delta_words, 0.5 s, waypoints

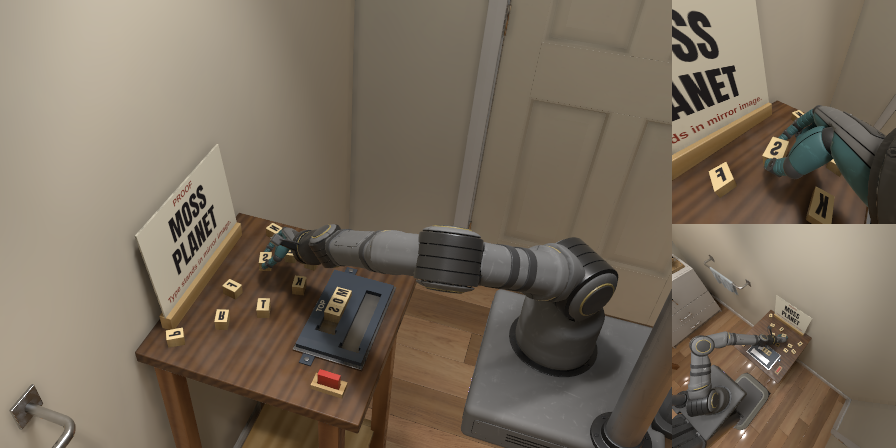R -134 957 996, -67 75 1, 4 2 100, 16, tips 13 18 105, 14 57 105, 6 37 55. Base. Camera 1021, 0 66 75, 100 -1 0

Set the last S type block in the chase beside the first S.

R right 55 up 4 near 60 tipnear 3 cw 46 tipleft 1 close 15t501517496i501485495m500500498 B500500500
